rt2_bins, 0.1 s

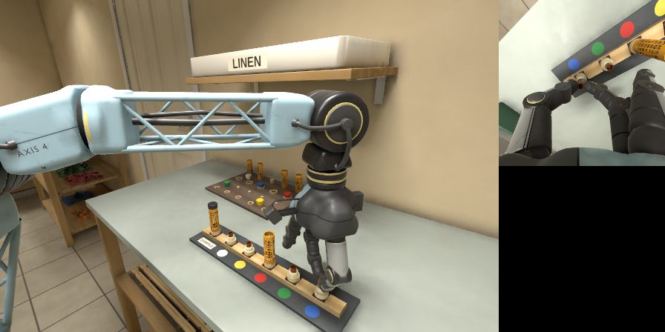R 647 -226 74, 0 -1 -100, 35 94 -1, 7, tips 0 -19 176, 30 103 173, 0 12 178, -30 101 174. Camera 358 -481 416, 48 81 -33, 85 -52 -5

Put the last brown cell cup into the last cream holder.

0 128 128 127 128 128 128 255 128 128 128 128 128 128 128 128 128 128 128 128
